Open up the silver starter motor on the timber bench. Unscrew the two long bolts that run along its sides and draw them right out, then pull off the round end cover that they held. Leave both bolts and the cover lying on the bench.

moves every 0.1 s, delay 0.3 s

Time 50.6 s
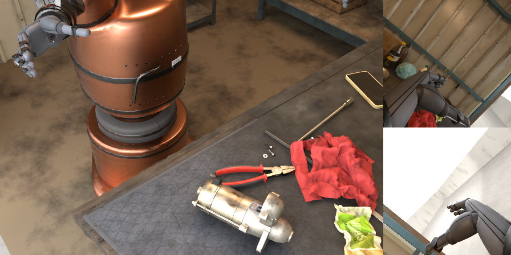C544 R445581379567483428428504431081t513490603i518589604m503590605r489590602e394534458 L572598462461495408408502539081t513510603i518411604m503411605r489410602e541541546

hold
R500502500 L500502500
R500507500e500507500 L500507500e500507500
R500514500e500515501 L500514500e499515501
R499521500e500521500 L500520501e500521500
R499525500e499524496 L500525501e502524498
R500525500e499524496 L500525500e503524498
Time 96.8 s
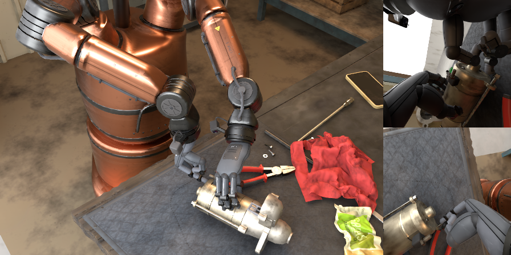C544 R505675391568564465443577529000t518537567i514541605m505537563r492534555e424601428 L520671374519589459551526582050t511492605i517428605m503430605r490436602e504612481

R502514502
R498512497i500501501
R495507492
R493502489i500499500
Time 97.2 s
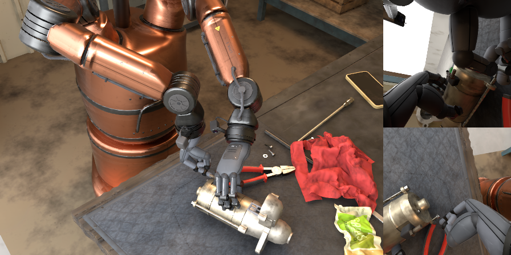C544 R508677395568564465443577529000t518537567i515539604m505537563r492534555e425602428 L520671374519589459551527582050t511492605i517428605m503430605r490436602e504612481

R494497490i500499500
R496493493
R499487497
R502484501i501496499
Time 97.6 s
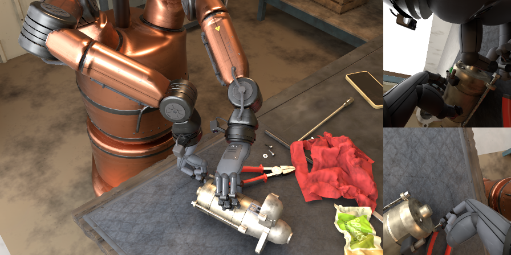C544 R505680392568564465443577529000t518537567i514542605m505537563r492534555e425604427 L520671374519589459551527582050t511492605i517428605m503430605r490436602e504612481

R505489507
R507497512
R506506511i499500500
R505511507
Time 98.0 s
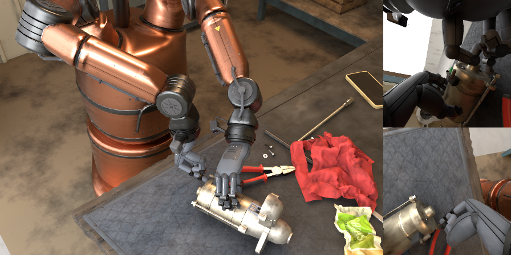C544 R505674391568564465443577529000t518537567i515540605m505537563r492534555e424602428 L520671374519589459551526582050t511492605i517428605m503430605r490436602e504612481

R502513503i500501500
R498512497
R495508492
R493503489
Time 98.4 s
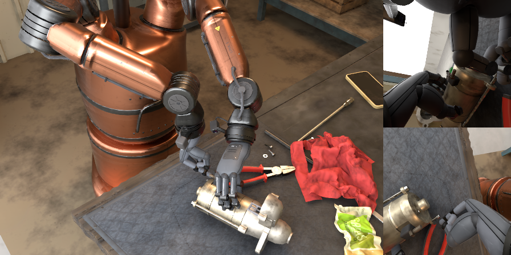C544 R508677395568564465443577529000t518537567i515539604m505537563r492534555e425601428 L520671374519589459551527582050t511492605i517428605m503430605r490436602e504612481

R494497489i500501500
R495492491i499500500
R499486496
R502484501i500501500
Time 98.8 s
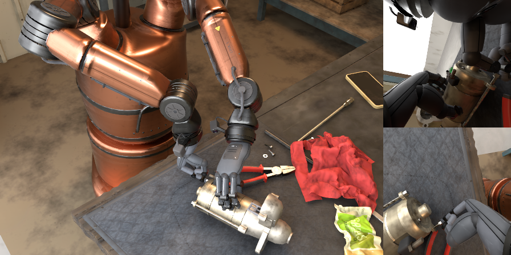C544 R505680393568565465443576529000t518537567i515540605m505537563r492534555e425604427 L520671374519589459551527582050t511492605i517428605m503430605r490436602e504612481

R505489507
R506496510
R504499507i500501501
hold
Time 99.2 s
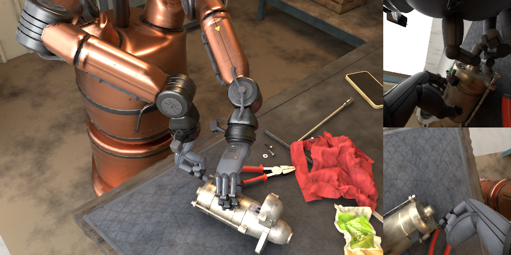C544 R505674391568564465443577529000t518537567i515539604m505537563r492534555e424602428 L520671374519589459551527582050t511492605i517428605m503430605r490436602e504612481

hold
hold
R489499494
R478497487
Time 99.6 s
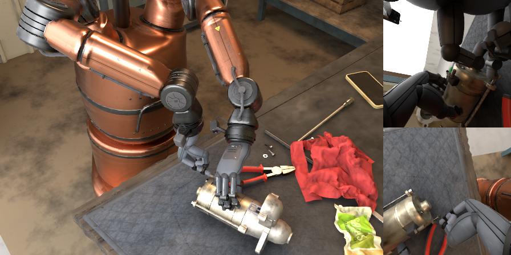C544 R506674394568564465443577529000t518537567i515539604m505537563r492534555e425600428 L520671374519589459551527582050t511492605i517428605m503430605r490436602e504612481

R473496476
R474497467
R481500467
R489501472
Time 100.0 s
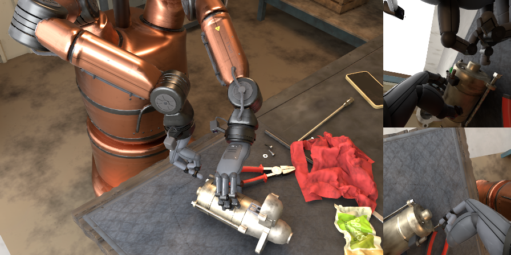C544 R500673390568564465443577529000t518537567i515540604m505537563r492534555e421599428 L520671374519589459551527582050t511492605i517428605m503430605r490436602e504612481

R498501480
R503500487
R503500494
hold
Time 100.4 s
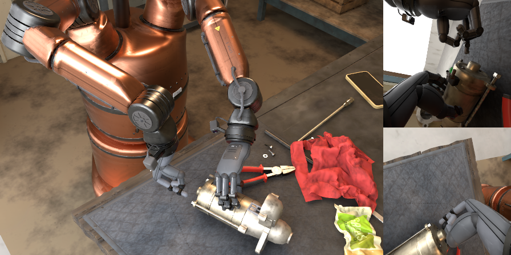C544 R493673377568564465443577529000t518537567i515540604m505537563r492534555e417603427 L520671374519589459551527582050t511492605i517428605m503430605r490436602e504612481

hold
hold
R508494501
R514490502
R511495500
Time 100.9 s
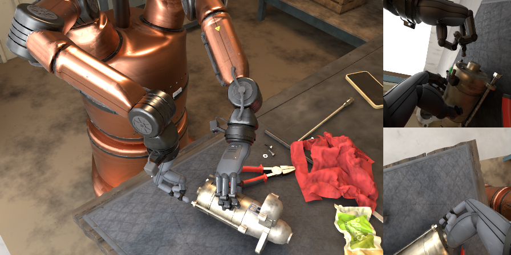C544 R494673375568564465443577529000t518537567i515540604m505537563r492534555e419605426 L520671374519589459551527582050t511492605i517428605m503430605r490436602e504612481

R502504495
R499508496
R499508498i500499500
R499509499
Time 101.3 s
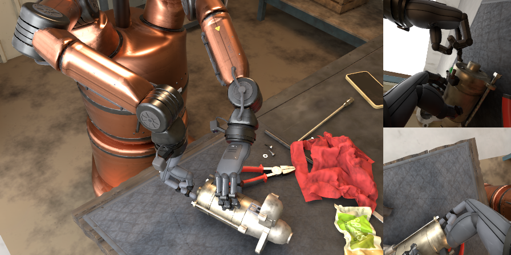C544 R498670376568564465443577529000t518537567i515540604m505537563r492534555e422604427 L520671374519589459551527582050t511492605i517428605m503430605r490436602e504612481

R500510498i499504502
R500511498i498508503
R501511499i498510504
R503507503i497513505
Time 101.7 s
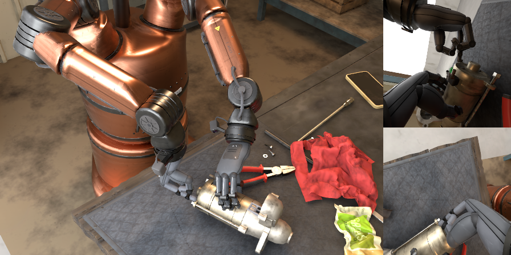C544 R497672375568564465443577529000t518537567i516533602m505537563r492534555e422606426 L520671374519589459551527582050t511492605i517428605m503430605r490436602e504612481

R504500506
R503493504i497515506
R501486498i499504501
R499492494i500498499
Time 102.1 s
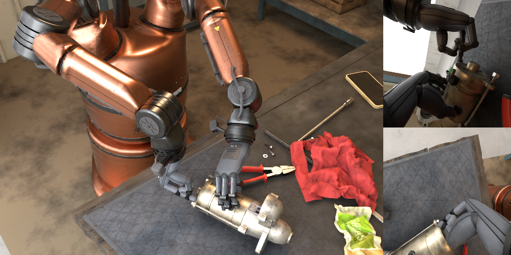C544 R497673375568564464443577529000t517536568i516530600m505537563r492534555e421606426 L520671374519589459551526582050t511491605i517427605m503430605r490436602e504612481

R498502493
R498508496i500499500
R499508498
R499509499i500502501
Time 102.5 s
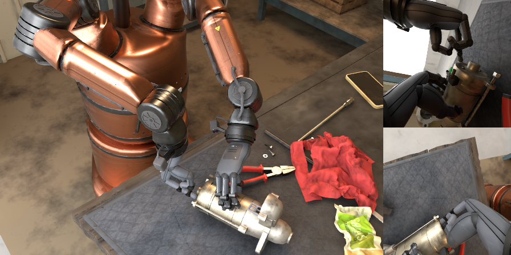C544 R498670375568564465443577529000t518537567i514541605m505537563r492534555e422604427 L520671374519589459551527582050t512492605i517427605m503430605r490436602e504612481

R499510499
R500511498i499505502
R501511498
R502506502i498509504
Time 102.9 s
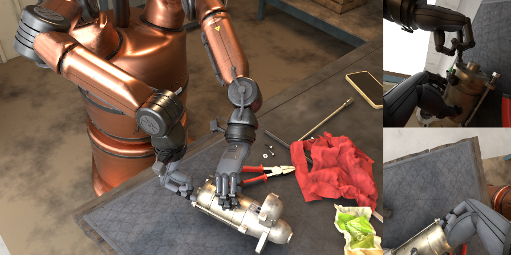C544 R498672375569564465443577529000t518537567i516534602m505537563r492534555e422606426 L520671374519589459551527582050t511492605i517427605m503430605r490436602e504612481

R504501505i498511504
Ri498509503
R500500498i499503501
R496502492i500501500
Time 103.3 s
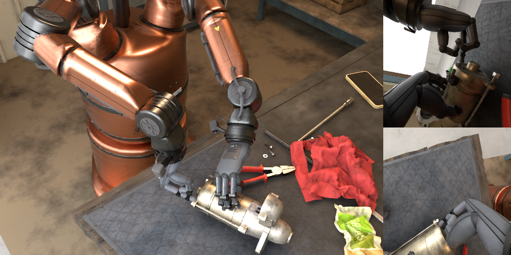C544 R498674376568564465443577529000t517536568i515536603m505537563r492534555e422606426 L520671374519589459551526582050t511491605i517427605m503430605r490436602e504612481

R494501489i500498499
R495497490
R496493493i500502501
R498487497
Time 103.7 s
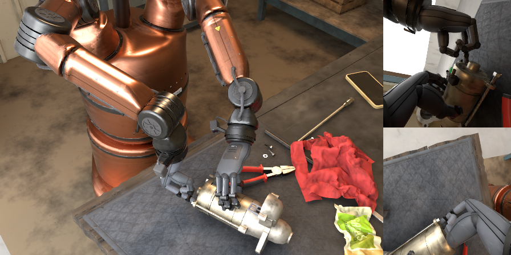C544 R498674375568564465443577529000t518537567i514542605m505537563r492534555e422607426 L520671374519589459551527582050t512492605i517427605m503430605r490436602e504612481

R501484500
R505489506i500495499
R507497511i501492498
R507506510i501495499
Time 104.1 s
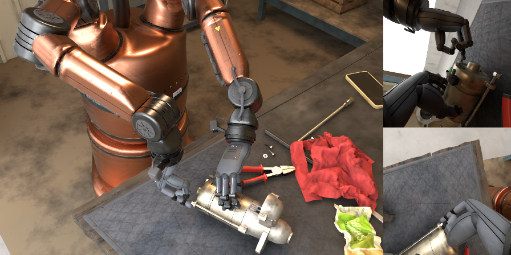C544 R496672372568564465443577529000t518537567i514547607m505537563r492534555e421606426 L520671374519589459551526582050t512492605i517428605m503430605r490436602e504612481

R505512507i500498499
R502514503i500501500
R499512498
R495508491i499503501
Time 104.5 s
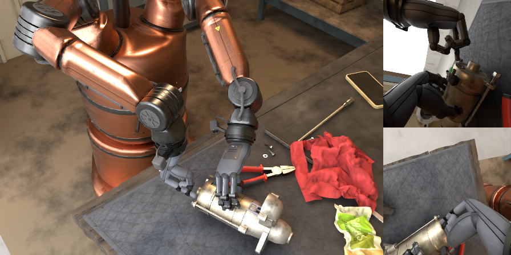C544 R498670376568564465443577529000t518537567i515539604m505537563r492534555e422604427 L520671374519589459551527582050t512492605i517428605m503430605r490436602e504612481

R493503488i500501501
R494497490i499503501 Lt502491499i500508500
R496492494i500501500
R499487497i501496499
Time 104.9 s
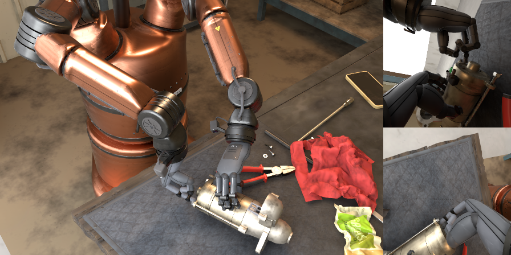C544 R498674375568564465443577529000t518537567i514541604m505537563r492534555e422606426 L520671374519589459551527582050t512492605i517428605m503430605r490436602e504612481

R501485500i501492498
R505489506
R508497511i500495499
R507506511i500501500
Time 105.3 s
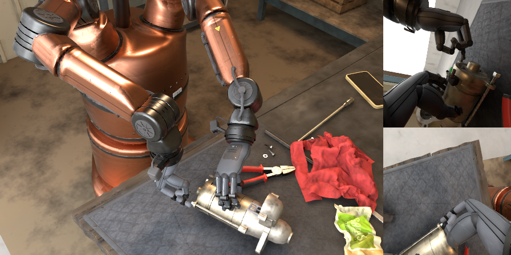C544 R496672372568564465443576530000t518537567i514546606m505537563r492534555e421606426 L520671374519589459551527582050t511492604i517428605m503430605r490436602e504612481

R506511508
R502513502
R498512497i500502501
R495508491
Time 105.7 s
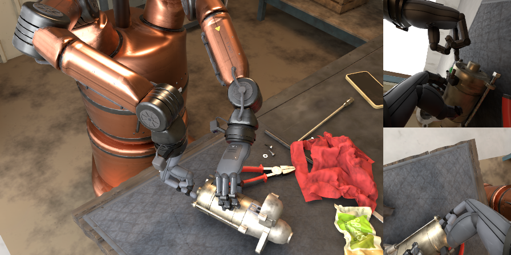C544 R498670376568564465443577529000t518537567i515538604m505537563r492534555e422604427 L520671374519589459551527582050t511492604i517428605m503430605r490436602e504612481

R494503489
R495498490i499502501
R496492492
R498487497i500498499
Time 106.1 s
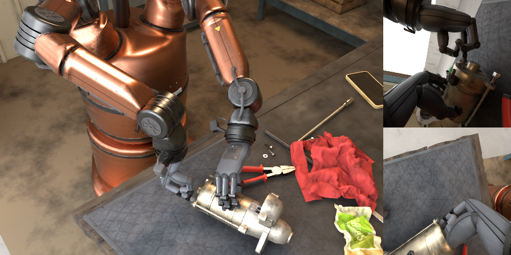C544 R498674375568564465443577529000t518537567i515539604m505537563r492534555e422606426 L520671374519589459551527582050t511492604i517428605m503430605r490436602e504612481

R501484501
R506488507
R508496511
R507505511
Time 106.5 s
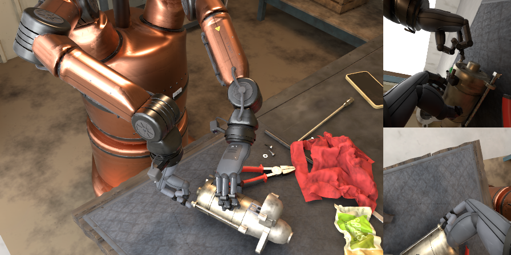C544 R495672372568564465443576530000t518537567i514544606m505537563r492534555e421606426 L520671374519589459551527582050t511492604i517428605m503430605r490436602e504612481

R505512508i500501501
R502514502
R498512497
R495508492
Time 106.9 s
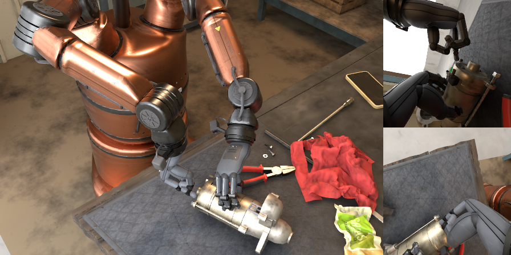C544 R498669376568564465443577529000t518537567i515538604m505537563r492534555e422604427 L520671374519589459551527582050t511492604i517428605m503430605r490436602e504612481

R494503489i499501501
R494497490i500499500
R496492493i500499500
R499487497
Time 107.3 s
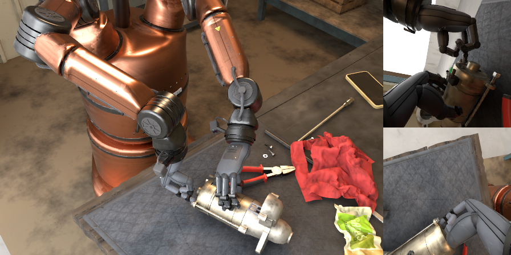C544 R498674375568564465443577529000t518537567i515540604m505537563r492534555e422606426 L520671374519589459551527582050t511492604i517428605m503430605r490436602e504612481

R502484501i501496499
R506488507
R508495510i501495498
R505499507i500499500
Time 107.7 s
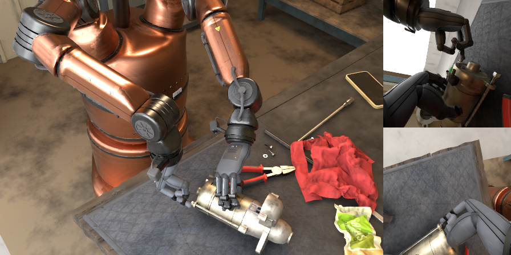C544 R495672372568565465443576530000t518537567i514544606m505537563r492534555e421606426 L520671374519589459551527582050t511492604i517428605m503430605r490436602e504612481

hold
hold
Ri500501500
R500501500
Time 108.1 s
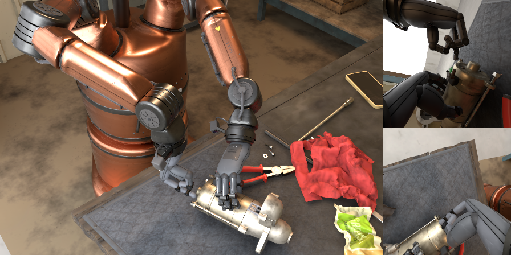C544 R498669375568564465443577529000t518537567i515538604m505537563r492534555e422603427 L520671374519589459551527582050t511492604i517428605m503430605r490436602e504612481

R502507503
R504512504i500499500
R502514501
R498512497i500499500
R495508492i500501500
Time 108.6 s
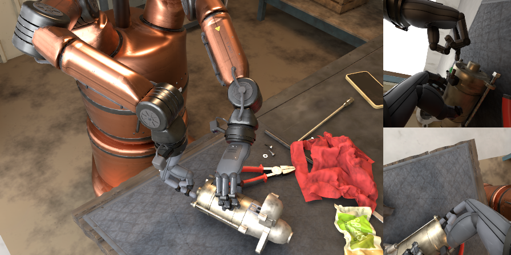C544 R498670376568564465443577529000t518537567i515540604m505537563r492534555e422604427 L520671374519589459551527582050t511492604i517428605m503430605r490436602e504612481

R494502489
R494497490i499502500
R495492492i499502501
R498486496
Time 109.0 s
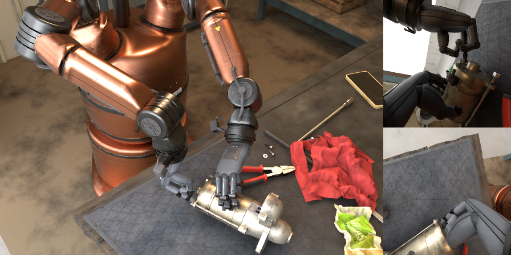C544 R498674375568564465443577529000t518537567i515539604m505537563r492534555e422606426 L520671374519589459551527582050t511492604i517428605m503430605r490436602e504612481

R501483500i500499500
R506488506i500496499
R509496511i500496499
R507506511i500498499
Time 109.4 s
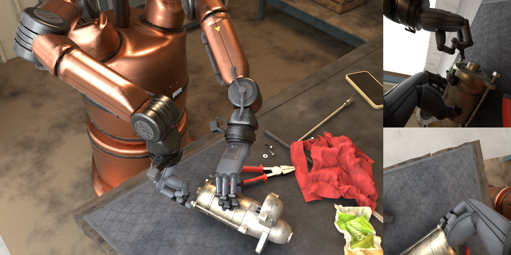C544 R495672372568564465443576529000t518537567i514544606m505537563r492534555e421606426 L520671374519589459551527582050t511492604i517428605m503430605r490436602e504612481

R505512508e500506498
R502514503
R498512497i500502501
R494508492i499503501
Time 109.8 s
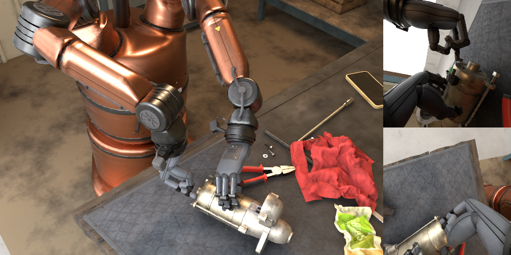C544 R498670375568564465443577529000t518537567i514540604m505537563r492534555e422604427 L520671374519589459551527582050t511492604i517428605m503430605r490436602e504612481

R493502489i500499500
R495497491i500498499
R497492493
R499487497
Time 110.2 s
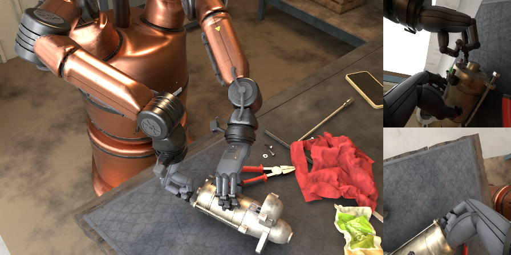C544 R497674375568564465443577529000t518537567i514542605m505537563r492534555e422607426 L520671374519589459551527582050t511492604i517428605m503430605r490436602e504612481

R501483500
R505488507i500498500
R508496512
R507506511
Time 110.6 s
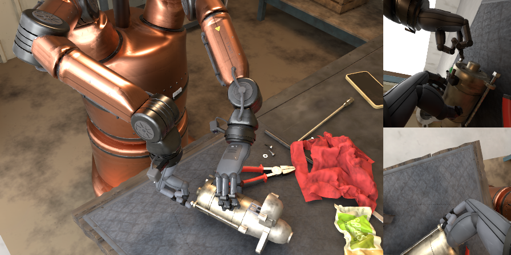C544 R495672372568564465443577529000t518537567i514541605m505537563r492534555e421607426 L520671374519589459551527582050t511492604i517428605m503430605r490436602e504612481

R505512508i500502501
R501514503
R498512497
R495507491
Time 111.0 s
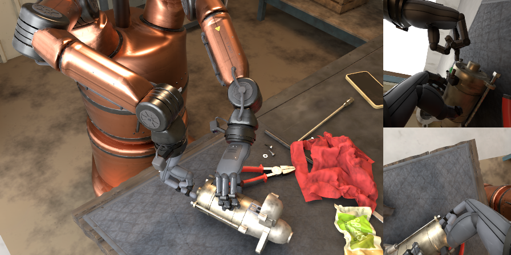C544 R498670376568564465443577529000t518537567i515539604m505537563r492534555e421604427 L520671374519589459551527582050t511492604i517428605m503430605r490436602e504612481

R494502489
R494497491i500499500
R496492493
R499487496i500497499
